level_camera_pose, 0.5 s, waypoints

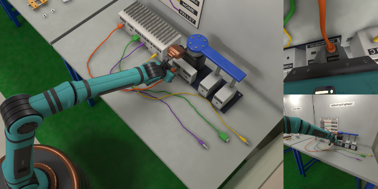R 117 1208 760, 52 71 48, -67 0 74, 38. Camera 1261, -3 89 46, 100 3 0
R529802440552571548433500574038

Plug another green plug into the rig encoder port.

R526793434559571539445500583048
